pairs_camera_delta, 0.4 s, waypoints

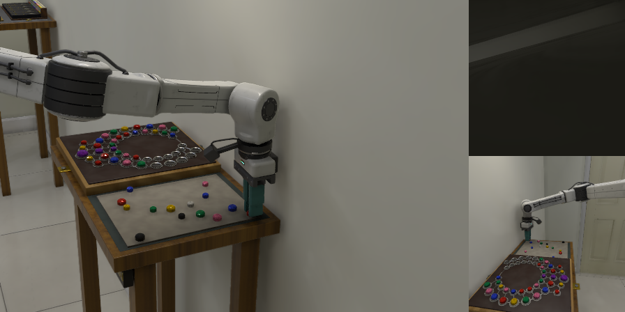R 39 106 1217, 0 91 41, 39 38 -84, 13. Base. Camera 600, 4 -92 -40

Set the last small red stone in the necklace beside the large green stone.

position x=+1 y=-8 z=-3 grip=-13 | base forward=+0 left=+0 turn_left=+0.0
